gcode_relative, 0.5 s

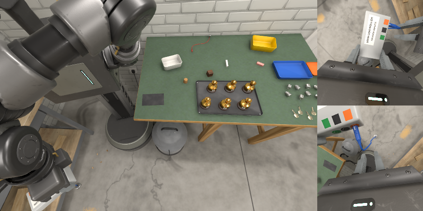R 482 -47 302, 19 20 -96, 50 -86 -8, 23. L 522 65 354, 13 -22 -97, -87 -50 0, 54. Base. Camera 567 344 737, -45 2 -89, 20 98 -7

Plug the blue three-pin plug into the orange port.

T2 G91 G1 X0.0 Y0.0 Z0.0 A0.0 B0.0 C0.0 S40.0
M100 (base) 0.0 0.0 -2.9
